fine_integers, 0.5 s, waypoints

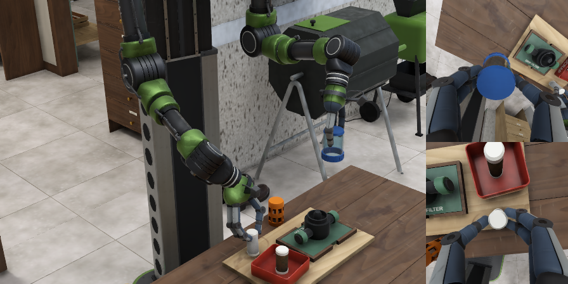R 537 -95 877, 38 10 -92, 27 -96 0, 24, tips 0 -21 144, 12 21 146, -12 20 146. L 440 223 1032, 0 0 -100, 66 -75 0, 48, tips 0 32 145, 12 -33 146, -12 -32 146. Base. Camera 1780 -792 1844, -81 39 -44, 45 89 -4
53685,-9495,87701,-29995,-4070,-6131,2390,0,-2068,14443,1152,2083,14628,-1152,1982,14621,43984,22256,103156,-29410,-10993,-56,4777,0,3243,14462,1152,-3296,14638,-1151,-3191,14648,0,0,0

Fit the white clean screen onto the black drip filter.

53891,-7942,96048,-29962,-4196,-6119,899,0,-1405,14242,1151,1400,14451,-1152,1577,14460,43989,22256,103172,-29404,-10991,-58,3308,0,-68,13202,1151,-399,13741,-1152,-384,13750,-16,14,3
